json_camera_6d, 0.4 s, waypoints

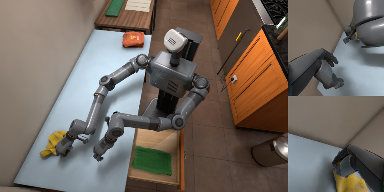R -476 351 928, -20 66 73, -72 41 -57, 0, tips 17 48 119, 25 60 124, 6 61 123, -13 56 121. L -227 305 858, -2 54 84, 76 -54 37, 51, tips 17 -13 124, 27 -81 125, 6 -81 125, -16 -81 121. Base. Camera 1841, 2 -54 -84
{"right": {"position": [-0.476, 0.351, 0.928], "rotation": [0.668, 0.636, -0.387, -0.716, 0.408, -0.566], "gripper": 0.000, "thumb": [0.017, 0.048, 0.119], "index": [0.025, 0.060, 0.124], "middle": [0.006, 0.061, 0.123], "ring": [-0.013, 0.056, 0.121]}, "left": {"position": [-0.227, 0.305, 0.858], "rotation": [-0.652, -0.643, 0.401, 0.758, -0.538, 0.369], "gripper": 0.051, "thumb": [0.017, -0.013, 0.124], "index": [0.027, -0.081, 0.125], "middle": [0.006, -0.081, 0.125], "ring": [-0.016, -0.081, 0.121]}, "base": [0.000, 0.000, 0.000]}

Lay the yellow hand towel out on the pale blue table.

{"right": {"position": [-0.475, 0.220, 0.854], "rotation": [0.721, 0.591, -0.361, -0.653, 0.405, -0.640], "gripper": 0.000, "thumb": [0.020, 0.061, 0.113], "index": [0.024, 0.045, 0.119], "middle": [0.006, 0.055, 0.121], "ring": [-0.013, 0.056, 0.121]}, "left": {"position": [-0.227, 0.304, 0.858], "rotation": [-0.652, -0.643, 0.401, 0.757, -0.538, 0.369], "gripper": 0.052, "thumb": [0.017, -0.013, 0.124], "index": [0.026, -0.080, 0.125], "middle": [0.006, -0.081, 0.125], "ring": [-0.015, -0.081, 0.121]}, "base": [0.000, 0.000, 0.000]}
